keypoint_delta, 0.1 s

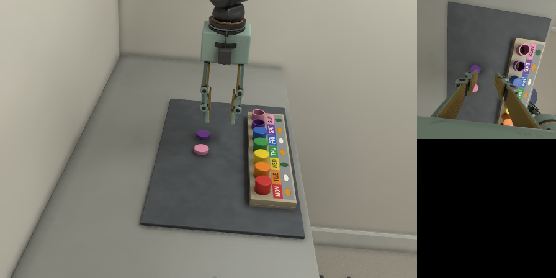R 77 672 1186, 1 100 0, 100 -1 -5, 53. Base. Camera 766, 4 54 84, 100 -7 0

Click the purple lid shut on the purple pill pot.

R466520505496499501496501501 B500500500
